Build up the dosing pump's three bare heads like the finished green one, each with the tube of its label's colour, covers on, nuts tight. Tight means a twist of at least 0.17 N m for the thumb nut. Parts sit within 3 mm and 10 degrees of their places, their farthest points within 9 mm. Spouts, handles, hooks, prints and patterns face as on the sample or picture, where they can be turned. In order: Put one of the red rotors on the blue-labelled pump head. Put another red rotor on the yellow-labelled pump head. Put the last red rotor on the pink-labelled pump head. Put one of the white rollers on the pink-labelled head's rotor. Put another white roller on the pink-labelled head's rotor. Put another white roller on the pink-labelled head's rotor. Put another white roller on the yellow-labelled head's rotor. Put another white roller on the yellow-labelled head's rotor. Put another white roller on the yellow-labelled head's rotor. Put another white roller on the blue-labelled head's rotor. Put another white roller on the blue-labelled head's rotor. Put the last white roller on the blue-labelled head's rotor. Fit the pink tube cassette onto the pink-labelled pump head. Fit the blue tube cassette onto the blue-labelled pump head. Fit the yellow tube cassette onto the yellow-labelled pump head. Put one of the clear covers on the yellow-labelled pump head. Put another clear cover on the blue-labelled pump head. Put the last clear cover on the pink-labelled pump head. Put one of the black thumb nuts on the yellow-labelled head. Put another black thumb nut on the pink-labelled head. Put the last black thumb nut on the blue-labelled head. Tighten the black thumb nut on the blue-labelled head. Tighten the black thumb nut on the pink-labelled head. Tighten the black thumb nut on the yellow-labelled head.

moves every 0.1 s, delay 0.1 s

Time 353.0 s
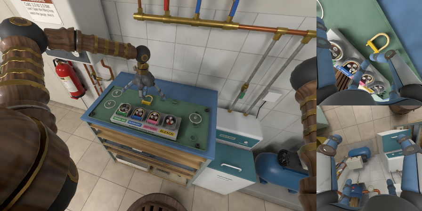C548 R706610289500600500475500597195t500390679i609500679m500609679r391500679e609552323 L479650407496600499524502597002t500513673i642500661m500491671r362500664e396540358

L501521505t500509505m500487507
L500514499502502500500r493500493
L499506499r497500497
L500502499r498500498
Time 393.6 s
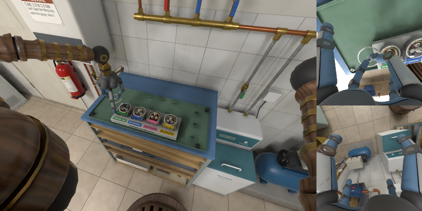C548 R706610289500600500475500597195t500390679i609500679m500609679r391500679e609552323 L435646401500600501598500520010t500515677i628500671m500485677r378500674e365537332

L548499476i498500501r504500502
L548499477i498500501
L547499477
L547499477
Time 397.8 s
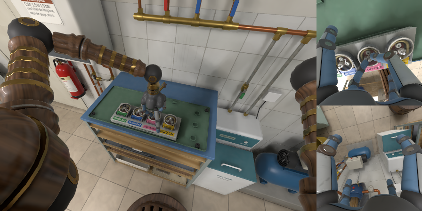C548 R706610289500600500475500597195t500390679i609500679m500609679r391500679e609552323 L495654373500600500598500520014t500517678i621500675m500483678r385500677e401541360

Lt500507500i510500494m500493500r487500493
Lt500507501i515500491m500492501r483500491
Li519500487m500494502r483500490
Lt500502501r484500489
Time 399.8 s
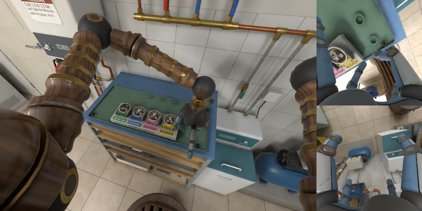C548 R706611289500600500475500597195t500390679i609500679m500609679r391500679e609552323 L543647339499600500598501483033t500526679i646500658m500474679r354500657e451541370

L524522481500508499500
L514524488500506499500
L505520494500504499500
L500514498
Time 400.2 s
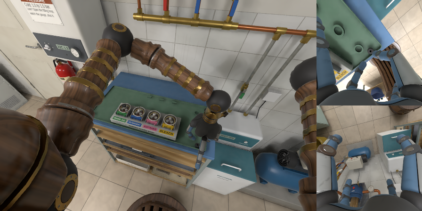C548 R706611289500600500475500597195t500390679i609500679m500609679r391500679e608552323 L554656331499600500596501471033t500526679i646500658m500474679r354500657e466548370

L499507499
hold
L499500500
hold
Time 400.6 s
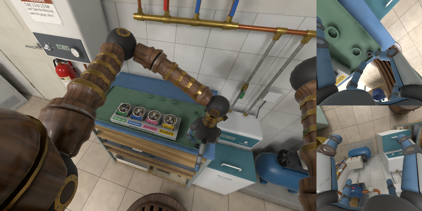C548 R706610289500600500475500597195t500390679i609500679m500609679r391500679e608552323 L555660330499600500595500470033t500526679i646500658m500474679r354500657e467551370

hold
hold
hold
L498505498
L498512498
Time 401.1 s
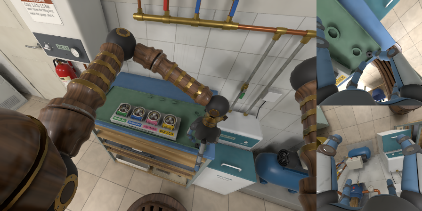C548 R706610289500600500475500597195t500390679i609500679m500609679r391500679e608552323 L555661331500600500595500470033t500526679i646500658m500474679r354500657e467551370

L499516498
L499515499
L498513499
L498509499
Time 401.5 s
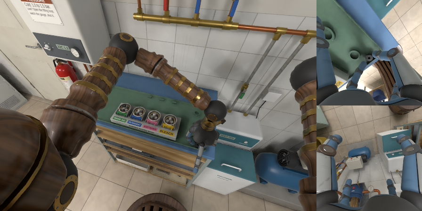C548 R706611289500600500475500597195t500390679i609500679m500609679r391500679e608552323 L555668330499600500595501470033t500526679i646500658m500474679r354500657e468555371

hold
L499500499
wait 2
Lt500498500m500503500
Lt500495500m500505500
hold
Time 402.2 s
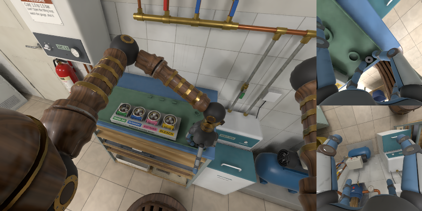C548 R706611289500600500475500597195t500390679i609500679m500609679r391500679e608552323 L555669330500600500595500470032t500526679i646500658m500474679r354500657e468557371

Lt500495500m500506500
Lt500498500m500503499
Lt500496498i499500501m500507497r501500501
Lt500493496i495500504m500512493r505500504
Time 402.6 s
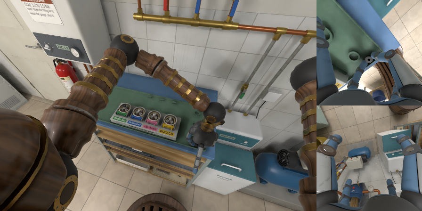C548 R706610289500600500475500597195t500390679i609500679m500609679r391500679e608552323 L555669330499600500595500470023t500521679i646500658m500478680r354500657e469557371

Lt500490495i492500507m500515492r509500508
L499498500t500491495i492500506
L499491500i492500506r508500506
L498483500i492500506m499512494r508500506
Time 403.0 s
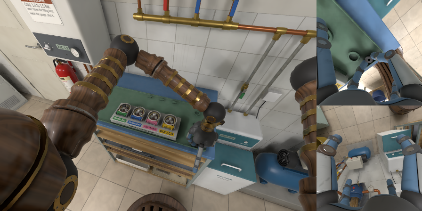C548 R706611289500600500475500597195t500390679i609500679m500609679r391500679e608552323 L555669330500600500595500470019t500519678i639500664m501481678r361500664e468557371

L495472503i492500505r508500506
L490463507i492500505r508500505
L482462514i492500505r504500503
L474468522500500500500i492500505
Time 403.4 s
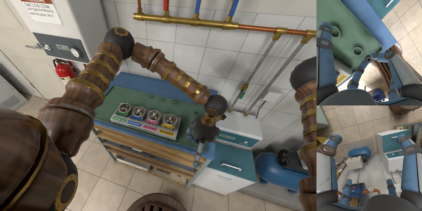C548 R706611289500600500475500597195t500390679i609500679m500609679r391500679e608552323 L552656333500600500595500470019t500519678i628500671m501481678r372500672e460546371

L468477529i493500504r502500501
L465486532i496500502r500500499
L463493533
L463497533i498500500m498513494
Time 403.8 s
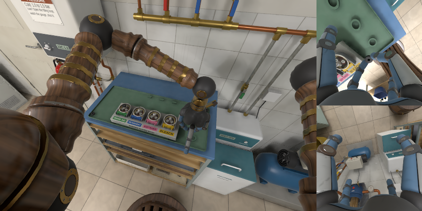C548 R706610289500600500475500597195t500390679i609500679m500609679r391500679e608552323 L541647344500600500595500470019t500519678i621500675m501481678r376500674e446541371

L464499531
L466500529501501500500i497500501m498513493
L472500525i497500501
L478500519
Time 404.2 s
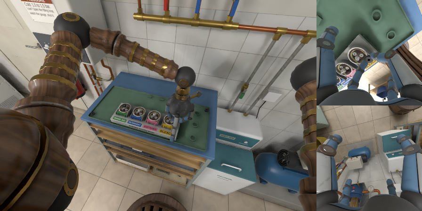C548 R706610288500600500475500597195t500390679i609500679m500609679r391500679e609552323 L526647358501600500595499469019t500519678i618500676m500481678r377500675e428540369

L485499512500500501500
L491499507
L495499503
hold
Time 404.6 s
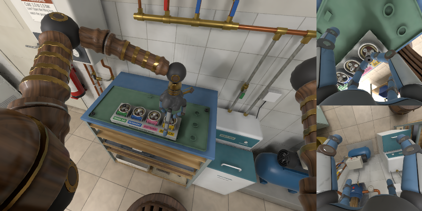C548 R706610289500600500475500597195t500390679i609500679m500609679r391500679e609552323 L519647364500600500595500469019t500519678i616500677m500481678r377500675e421539367

L499500499
hold
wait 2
L500502500
L501505501
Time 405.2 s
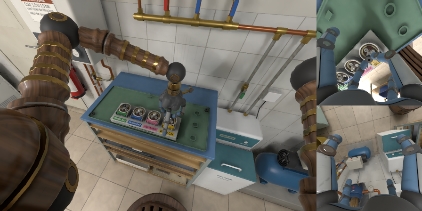C548 R706610289500600500475500597195t500390679i609500679m500609679r391500679e609552323 L519647364500600500595500469019t500519678i616500677m500481678r377500675e421539367

L501505500
L500504499
L499504499
L499505499
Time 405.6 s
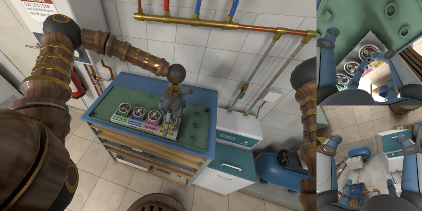C548 R706610289500600500475500597195t500390679i609500679m500609679r391500679e609552323 L519649365500600500595500469019t500519678i616500677m500481678r377500675e422541368

hold
hold
hold
L499500499
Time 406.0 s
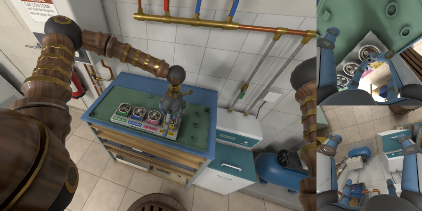C548 R706610289500600500475500597195t500390679i609500679m500609679r391500679e609552323 L519651365500600500595500469018t500518677i616500677m500481678r377500675e422542368

Lt500494497m499510495r495500497
Lt500498499m500503498r498500499
Lt500501500m500499500r499500500
Lt500502500m500499500r501500500
L499500499t500502500m500499500
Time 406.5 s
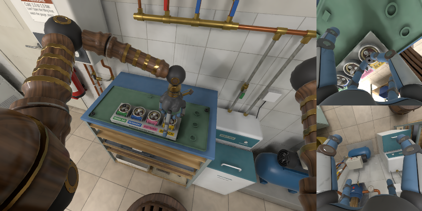C548 R706610289500600500475500597195t500390679i609500679m500609679r391500679e609552323 L519651365500600500595500469020t500519677i616500677m500479678r376500674e422542368

Lt500503500m500498500
Lt500503500i506500498m500497500r495500497
Lt500502500
L499498499t500502501i513500493m500498500r489500493
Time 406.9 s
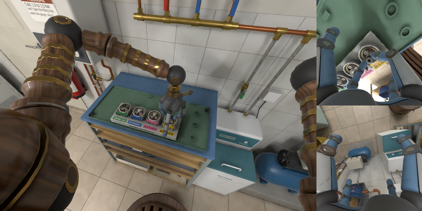C548 R706610289500600500475500597195t500390679i609500679m500609679r391500679e609552323 L519651365500600500595500469025t500522677i617500676m500477678r376500674e422542368

L499491499500498499500t500502501i516500490m500498500r486500490
L502484501500495499500t500502501i516500489r486500490
L515481507500489500500i515500489r489500491
L530482513500482500500i511500492r493500494
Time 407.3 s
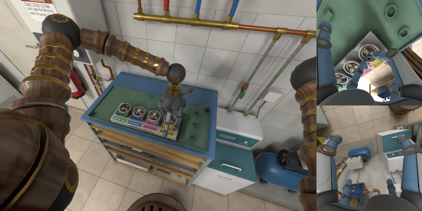C548 R706610288500600500475500597195t500390679i609500679m500609679r391500679e609552323 L520647365501600500596499472030t500524678i634500667m500475678r362500665e422540367

L542488518500478500500i507500494r495500496
L548495521500477500500i503500497
L550499521500476500500
L549499521500476500500t500501500i502500499
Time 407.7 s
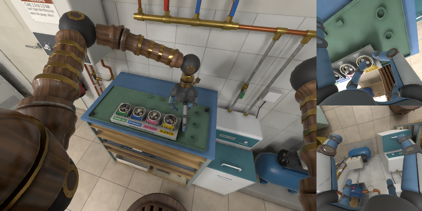C548 R706611289500600500475500597195t500390679i609500679m500609679r391500679e609552323 L536642373500600500600500503031t500525678i644500659m500475678r354500658e437539370

L549499522501476500500r499500499
L549500522501476499500r498500498
L549504522502476499500
L547508521502476499500
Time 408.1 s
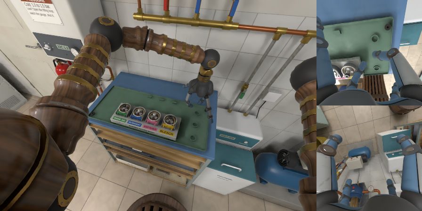C548 R706610288500600500475500597195t500390679i609500679m500609679r391500679e608552323 L559642382500600499592501539032t500526678i646500657m500475678r356500659e459544370

L544515520501477499500
L538523518501478499500
L526528512502481500500
L513528506502485499500
